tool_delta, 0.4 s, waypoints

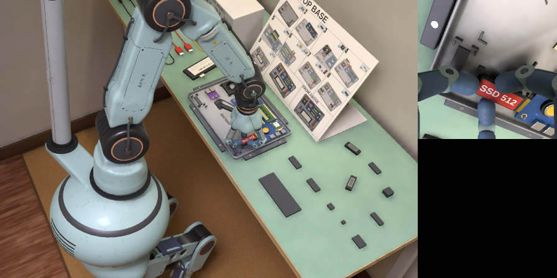R 105 1183 946, 0 100 0, 88 0 48, 19, tips 0 -18 131, 16 8 132, -15 8 132. Base. Camera 1199, 0 78 63, 100 0 0

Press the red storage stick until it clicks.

R501500502503501500485t500500500i496499498m505499498 B500500500
